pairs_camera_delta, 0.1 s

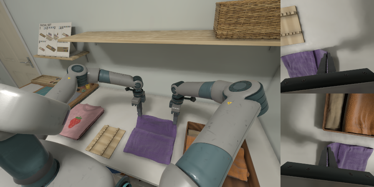R 232 187 877, 6 84 55, -37 53 -77, 4. L -1 149 963, 7 84 54, 37 -52 77, 4. Base. Camera 1533, -7 -84 -54

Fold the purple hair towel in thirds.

R: position x=-2 y=-4 z=-9 rotation rx=+0.1 ry=+0.2 rz=-0.3 grip=-2 | L: position x=-3 y=-4 z=-9 rotation rx=+0.8 ry=-0.2 rz=+0.2 grip=-3 | base forward=+0 left=+0 turn_left=+0.0
